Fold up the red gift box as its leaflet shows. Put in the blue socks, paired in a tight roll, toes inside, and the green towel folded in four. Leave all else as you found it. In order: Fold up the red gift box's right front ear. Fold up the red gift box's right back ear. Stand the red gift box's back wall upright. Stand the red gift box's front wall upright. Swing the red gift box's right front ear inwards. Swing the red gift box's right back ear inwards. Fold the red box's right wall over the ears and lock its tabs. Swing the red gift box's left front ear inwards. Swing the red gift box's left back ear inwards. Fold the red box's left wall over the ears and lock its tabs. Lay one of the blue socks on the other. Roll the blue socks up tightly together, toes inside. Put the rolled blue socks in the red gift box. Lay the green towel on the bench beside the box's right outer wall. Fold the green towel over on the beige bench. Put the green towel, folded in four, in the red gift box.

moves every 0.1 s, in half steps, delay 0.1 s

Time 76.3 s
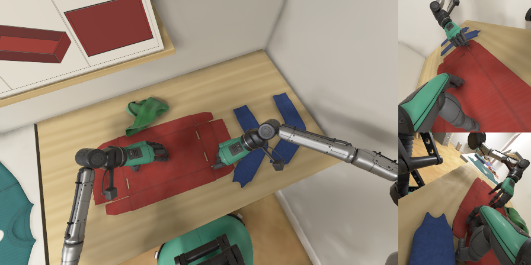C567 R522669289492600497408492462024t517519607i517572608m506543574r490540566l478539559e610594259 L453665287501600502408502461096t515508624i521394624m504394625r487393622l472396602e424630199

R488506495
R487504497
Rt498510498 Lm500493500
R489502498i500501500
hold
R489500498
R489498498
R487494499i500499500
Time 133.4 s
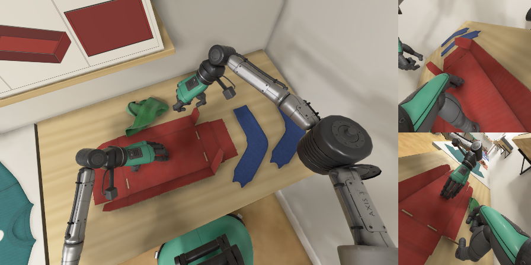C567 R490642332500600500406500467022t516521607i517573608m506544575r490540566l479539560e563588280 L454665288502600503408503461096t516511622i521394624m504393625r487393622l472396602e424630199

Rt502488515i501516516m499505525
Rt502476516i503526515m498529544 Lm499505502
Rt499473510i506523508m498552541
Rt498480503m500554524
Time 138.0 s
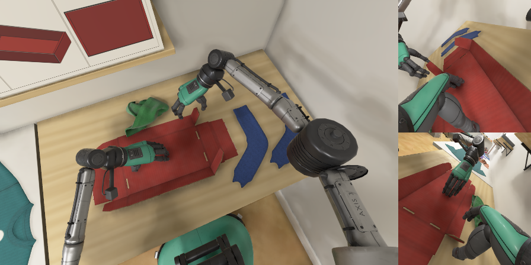C567 R490649332501600496406500467073t515503625i523589626m506593625r490540566l479539560e558591279 L454665288502600503408503461096t515511622i521394624m504394625r487393622l472396602e424630199

R499514504495500496500t500504500i500496500m500495500
R499512504i500496500m501495500
R499512504496500499500t500503500i500496500m501495500
R498510506496500499500t500504500i501496500m500495500
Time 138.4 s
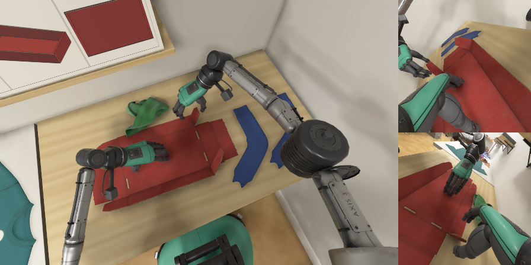C567 R490651332503600494406500467063t515507625i523584626m506587625r490540566l479539560e555591279 L454665288502600503408503461096t515511622i521394624m504394625r487393622l472396602e424630199

R498508506496500499500i501496500m500495500
R496506505496500499500t500504500i500495500m500495500
Rt500504500i500495500m500495500
R495502503t500504500i500495500m500495500
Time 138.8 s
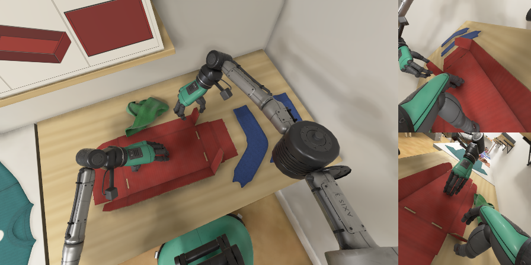C567 R490652333503600491406500467053t515512625i524579626m506581625r490540566l479539560e551591278 L454665288502600503408503461096t516511622i521394624m504394625r487393622l472396602e424630199

R495502503498500499500t500504500i500494500m500495500
Rt500504500i500494500m500495500
Rt500504500i500494500m500495500
Rt500505500i500494500m500495500
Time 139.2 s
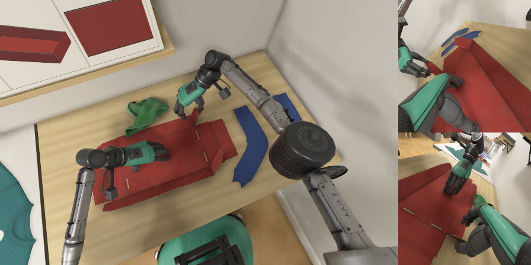C567 R489652333503599490406500467041t515516625i524572626m506574625r490540566l479539560e549591278 L454665288502600503408503461096t515511622i521394624m504394625r487393622l472396602e424630199

Rt500505500i500494500m500495500 Lm500505503
Rt500505500i500494500m500495500
Rt500505500i500494500m500495500
Rt500505500i500494500m500495500
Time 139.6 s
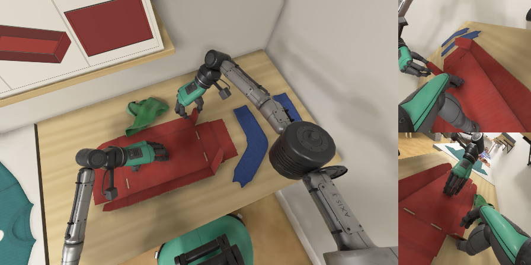C567 R489652333503599490406500467029t515522625i524564626m506568625r490540566l479539560e549591278 L454665288502600503408503461096t516511622i521394624m504394626r487393622l472396602e424630199

Rt500506500i500494500m500495500
Rt500506500i500494500m500494500
Rt500506500i500493500m500494500 Lm500504502
Rt500506500i500493500m500494500
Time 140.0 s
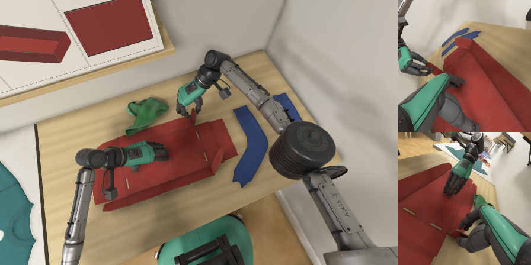C567 R489652333503599490406500467015t515529625i524557626m506561626r490540566l479539560e549591278 L454665288502600503408503461096t516511622i521394624m504394626r487393622l472396602e424630199

Rt500506500m500494500
Rt500506500m500494500
Rt500506499m500494499
hold
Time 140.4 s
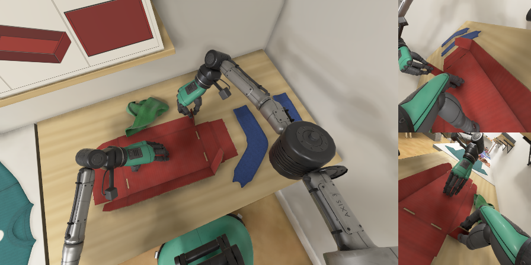C567 R489652333503599490406500467002t515535625i524551626m506554626r490540566l479539560e549591278 L454665288502600503408503461096t516511622i521394624m504394626r487393622l472396602e424630199

Rt501512496i498491497m499496497r500500499l500500499
Rt502522491i496486494m499491495r500500497l500500497 Lm500504501
Rt503530486i494482492m499488492
Rr500500497l501500497
Rm499488493r500500497l501501497
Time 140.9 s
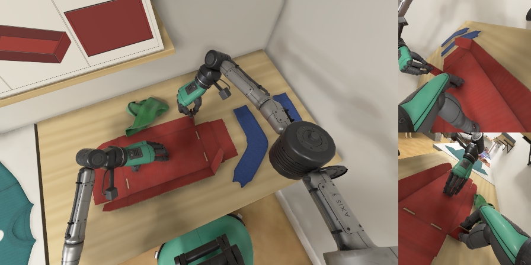C567 R490652333503599490406500467000t515538624i525550626m506550624r490540564l479539557e549591278 L454665288502600503408503461096t516511622i521394624m504394625r487393622l472396602e424630199

Rt504530486m500489494r500500497
Rr500500497l500500498
Rm498490494r500500497l500500498 Lm499504503
R500502503500498500500
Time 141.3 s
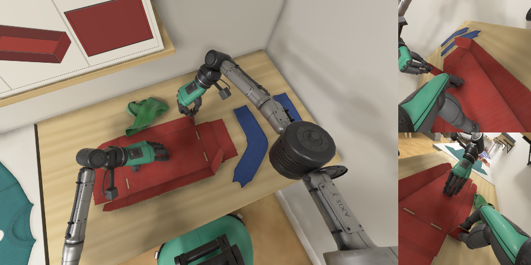C567 R490652333503599490406500467000t516537624i525549625m508550624r490540560l479540554e549591278 L454665288501600503408502461096t516511622i521394624m504393624r487393622l472396602e424630199

R500504500r500501497l500501498
R501504498503500500500
R501504496506500502500
R504504493507500504500r499501499l500501499
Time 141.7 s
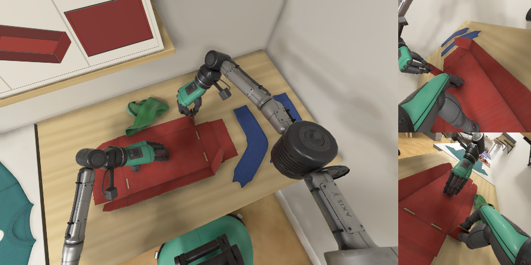C567 R490652332503600491406500467000t516537624i525549625m508550624r491541557l479541552e551591278 L454665288502600503408503461096t516511622i521394624m504393625r487393622l472396602e424630199

R504502490507500504500
R505502488509500502500e553496504
R506502487509498502500m497491495r500502499
R506504484510498504500
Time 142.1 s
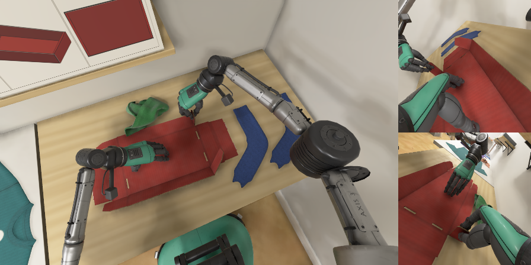C567 R490651330501600498406500467000t515537624i525549625m508549623r490542556l478542551e562592279 L454665288502600503408503461096t516511622i521394624m504393625r487393622l472396602e424630199

R506504484510500504500
R506504481510500504500
R506506481510498504500
R507506480510498504500
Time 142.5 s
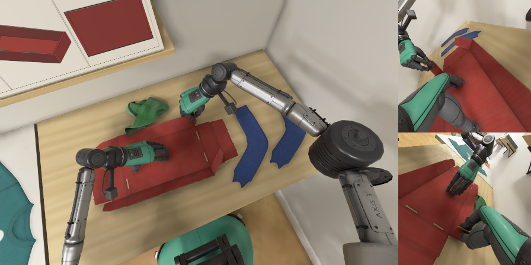C567 R491651328498600506405500467000t514537624i525549625m505550624r490543556l478542551e572591278 L454665288502600503408503461096t516511622i521394624m505393625r487393622l472396602e424630199

R506508478510500504500
R507510477510500504500
R507512477510498504500t506531485i494483492m500492496 Lm499505502
R508514475510498504500
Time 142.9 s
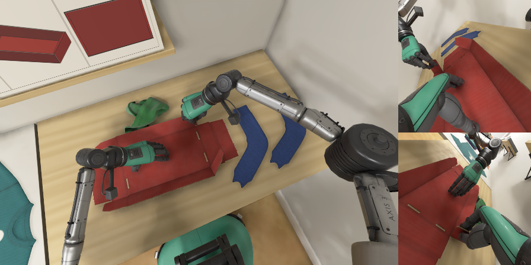C567 R492651324495599516405500467000t514537624i525549625m505549623r490543556l478542551e580591276 L454665288502600503408503462096t516511622i521394624m505393625r487393622l472396602e424630199

R507516477510498504500 Lt498497500
R507518477510498504500
R508520478510500504500 Lm498505503
R508524478510500504500
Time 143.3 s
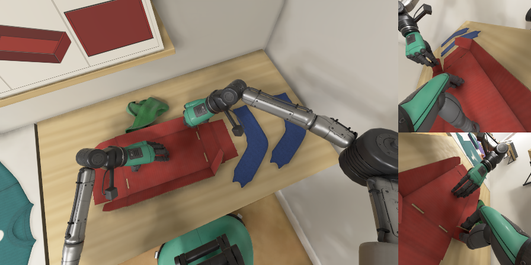C567 R494651321491596525406500467000t513538624i522550625m506550623r490543556l478542551e587591274 L454665288502600503408503461096t516511622i521394624m504393625r487393622l472396602e424630199

R508526478509500502500
R507528480509498502500e522498490
R507528483509498502500
R507530483509498502500
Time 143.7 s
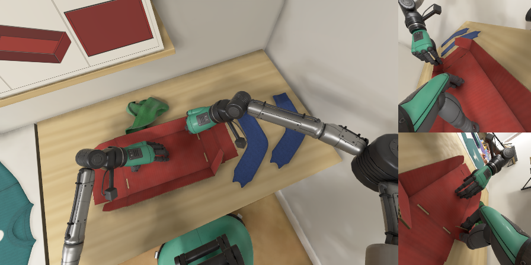C567 R495653317488593534406500467000t513538624i522550625m506550623r490543556l478542551e593591272 L454665287502600503408503462096t515511622i521394624m504393625r487393622l472396602e424630199

R506532484509500502500
R506532487509500502500t509530485i496481491m499492497 Lt499497501
R504530490509500502500
R505530491507500501500 Lt500497501
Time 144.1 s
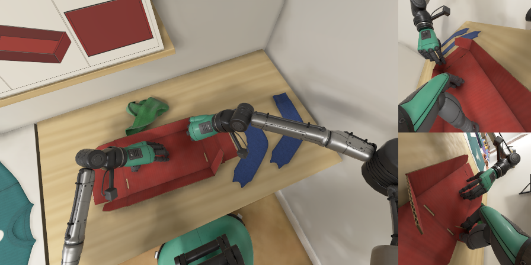C567 R496656314485589542406500467000t513538624i522550625m506550623r490543556l478542551e597591269 L454665287502600503408503462096t515511622i521394624m504393625r487393622l472396602e424630199

R504528493504498501500 Lm499505502
R504528495503498500500
R501522498
R502518501498500499500 Lm500505502
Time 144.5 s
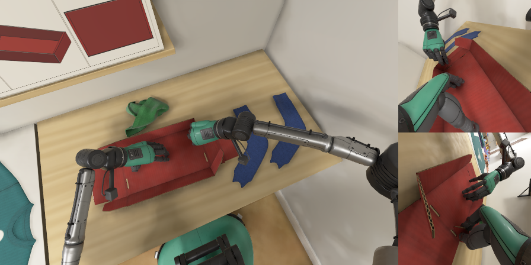C567 R496658313483586548406500467000t514538624i523550626m505550624r490543556l478542551e599592268 L454665287502600503408503462096t515511622i521394624m504394626r487393622l472396602e424630199

hold
hold
Lt500497500
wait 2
Lm499505502
hold
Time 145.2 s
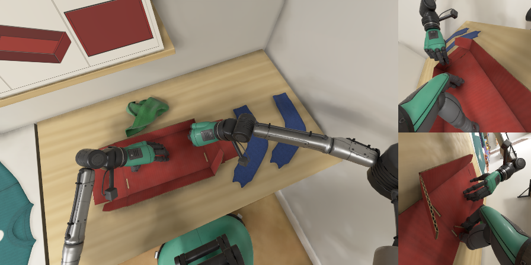C567 R497658312482586548406500467000t514538624i523550626m505550624r490543556l478542551e600592268 L454665287502600503408503462096t515511622i521394624m504393625r487393622l472396602e424630199

Lm499506502
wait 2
Lt501497501
R499514504
R499510507493500496500
R498504511488500495500
R495498517484500494500
R494494519483500493500
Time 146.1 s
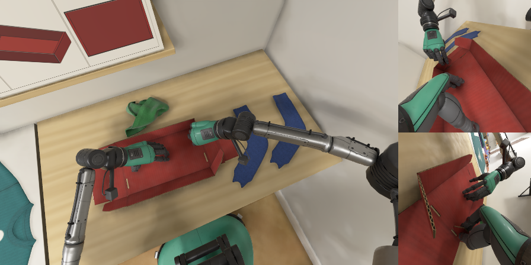C567 R497658313483587546406500467000t514538624i523550626m505550624r490543556l478542551e599592268 L454665287502600503408503462096t515511622i521394624m504394625r487393622l472396602e424630199

R492492522481500491500
R493492523480500493500
R492492525480500493500
R492494525481500494500
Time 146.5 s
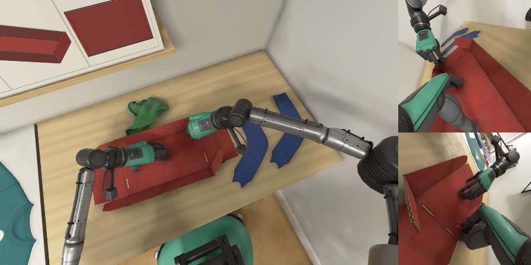C567 R495655316487593536406500467000t515538624i523550626m505550624r490543556l478542551e594591271 L454665287502600503408503462096t515511622i521394624m504393625r487393622l472396602e424630199

R490494523484500494500t506530486i495480490
R492496522487500494500
Lm500506502
hold
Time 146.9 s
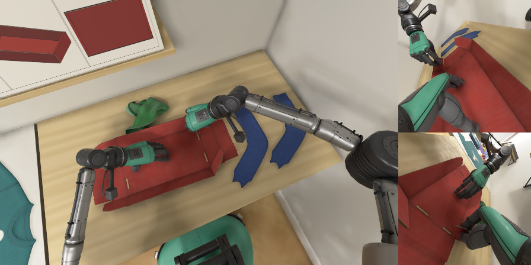C567 R494653319491596525406500467000t515538624i523550626m505550625r490543556l478542551e589591273 L454665288502600503408503462096t515511622i521394624m504393625r487393622l472396602e424630199

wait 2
Rt505527488i495482491m500492495 Lm499506503
Rt502513496i498492497m500496498
Rt500499500i500501500m500501500
hold
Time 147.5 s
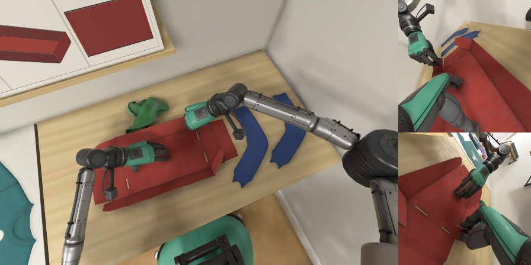C567 R494652319492597524406500467000t515537624i524550626m505551625r490543556l478542551e588591274 L454665288502600503408503462096t515511622i521394624m504393625r487393622l472396602e424630199

Rt500499500i500502500m500502500
Rt500500499i501506501m500503500
Rt501498499i501506501m500504500
Rt501492499i501517499m500511500r500498504l500499504
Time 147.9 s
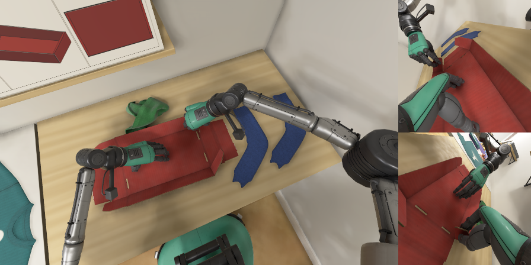C567 R494652319492597525406500467003t514534624i523550626m505553625r490543556l478542551e588591274 L454665288502600503408503462096t516511622i521394624m504393625r487393622l472396602e424630199

R499504504t501485500i501522499m501515501l500499503
Rt500483500i500520499m501518500r500498507l501498506
Rt500484501i500518500m501518500r500499504l500500503
Rt500491501r500500504l500500503
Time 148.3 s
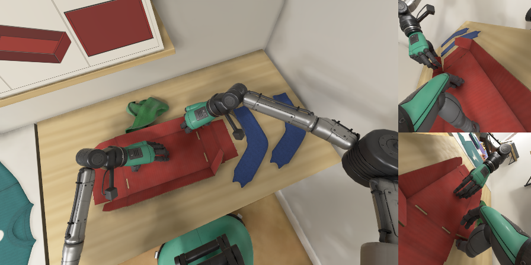C567 R494653319492597524406500467038t515518624i524572625m506571625r490541562l479540556e588591274 L454665288502600503408503462096t516511622i521394624m504393625r487393622l472396602e424630199

Rt500497500r500500502l500500502
Rt500501500r500500502
Rr500500502
R500498506l500500501
R502492507r500499501
